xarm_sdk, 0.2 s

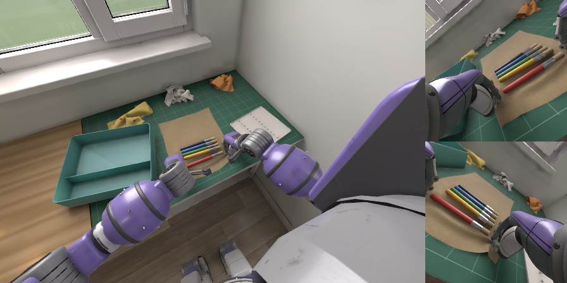R 373 -228 13, -3 0 -100, 100 3 -3, 0, tips 17 48 117, 23 60 123, 5 58 121, -10 40 64. L 367 -18 12, -1 0 -100, -100 -3 1, 0, tips 17 -52 115, 22 -59 123, 5 -56 120, -10 -40 62. Base. Head -23 56. Camera 94 -28 601, 51 -22 -83, -40 -92 0
right.set_servo_cartesian([372.8, -228.0, 13.0, -178.5, -0.1, 91.8])
right.set_gripper_position(0)
right.move_thumb(17.3, 48.0, 117.2)
right.move_index(22.7, 60.5, 123.1)
right.move_middle(5.5, 57.7, 121.2)
right.move_ring(-10.0, 40.1, 63.8)
left.set_servo_cartesian([367.4, -17.7, 12.3, 179.5, -0.1, -88.2])
left.set_gripper_position(0)
left.move_thumb(17.4, -52.1, 115.1)
left.move_index(22.3, -59.5, 122.6)
left.move_middle(5.4, -55.6, 119.7)
left.move_ring(-10.1, -40.5, 62.3)
base.move(0.0, 0.0, 0.0)
head.move(-23.4, 56.4)

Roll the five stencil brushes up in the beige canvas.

right.set_servo_cartesian([370.9, -228.6, 10.5, -178.0, 0.0, 91.8])
right.set_gripper_position(27)
right.move_thumb(16.3, 46.0, 119.2)
right.move_index(22.7, 58.4, 123.1)
right.move_middle(5.5, 56.7, 122.2)
right.move_ring(-10.0, 41.1, 62.8)
left.set_servo_cartesian([365.9, -17.3, 10.1, 179.1, 0.1, -88.2])
left.set_gripper_position(30)
left.move_thumb(15.4, -32.1, 124.1)
left.move_index(23.3, -66.5, 125.6)
left.move_middle(6.4, -63.6, 124.7)
left.move_ring(-10.1, -40.5, 66.3)
base.move(-0.1, 0.0, 0.0)
